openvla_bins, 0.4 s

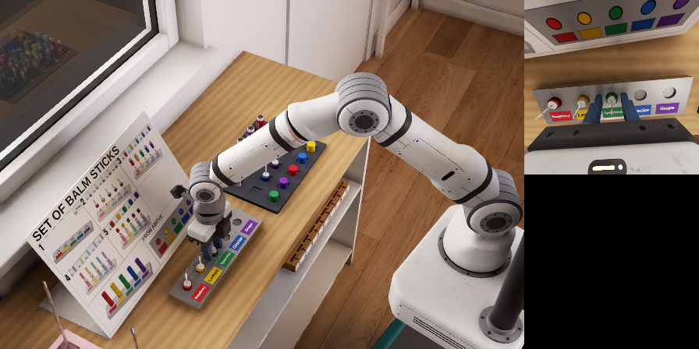R -114 173 1660, 1 70 72, 49 -63 61, 33. Camera 2148, 0 -70 -72

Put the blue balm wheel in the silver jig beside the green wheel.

131 89 98 128 128 128 84
